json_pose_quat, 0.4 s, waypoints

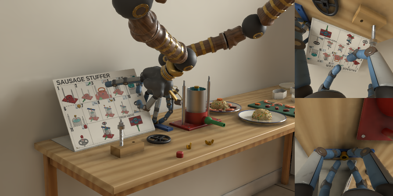R 752 -48 35, 4 27 -96, -61 77 19, 37, tips 0 -28 179, 29 0 179, 0 29 179, -29 0 179. L 621 224 207, 79 -2 -61, -52 51 -69, 32, tips 0 26 163, 146 0 157, 0 -25 162, -146 0 157. Base. Camera -421 1427 591, 62 -75 -24, -77 -64 0
{"right": {"position": [0.752, -0.048, 0.035], "rotation": [0.062, -0.314, 0.939, 0.123], "gripper": 0.037, "thumb": [0.000, -0.028, 0.179], "index": [0.029, 0.000, 0.179], "middle": [0.000, 0.029, 0.179], "ring": [-0.029, 0.000, 0.179]}, "left": {"position": [0.621, 0.224, 0.207], "rotation": [0.378, -0.438, 0.784, -0.226], "gripper": 0.032, "thumb": [0.000, 0.026, 0.163], "index": [0.146, 0.000, 0.157], "middle": [0.000, -0.025, 0.162], "ring": [-0.146, 0.000, 0.157]}, "base": [0.000, 0.000, 0.000]}

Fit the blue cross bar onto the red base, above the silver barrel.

{"right": {"position": [0.751, -0.048, 0.028], "rotation": [0.069, -0.313, 0.940, 0.119], "thumb": [0.000, -0.030, 0.179]}, "left": {"position": [0.621, 0.225, 0.207], "thumb": [0.000, 0.026, 0.162]}}
